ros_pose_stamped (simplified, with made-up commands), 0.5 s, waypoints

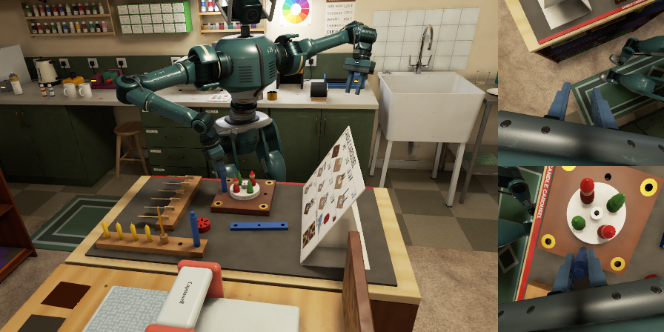R 355 -299 118, 5 26 -96, 99 -17 0, 19. L 400 272 330, 8 -31 -95, -97 -26 0, 32. Base. Camera 1396 -754 734, -78 42 -47, 50 87 -5
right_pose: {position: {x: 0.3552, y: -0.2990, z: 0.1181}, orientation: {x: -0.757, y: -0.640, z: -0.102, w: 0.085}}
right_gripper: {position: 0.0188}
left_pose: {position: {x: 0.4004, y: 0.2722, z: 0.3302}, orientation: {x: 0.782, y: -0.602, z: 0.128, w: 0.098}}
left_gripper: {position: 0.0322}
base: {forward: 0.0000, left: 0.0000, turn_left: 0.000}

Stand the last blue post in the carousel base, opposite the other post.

right_pose: {position: {x: 0.3551, y: -0.2990, z: 0.1175}, orientation: {x: -0.757, y: -0.639, z: -0.102, w: 0.086}}
right_gripper: {position: 0.0355}
left_pose: {position: {x: 0.4006, y: 0.2721, z: 0.3301}, orientation: {x: 0.782, y: -0.602, z: 0.127, w: 0.098}}
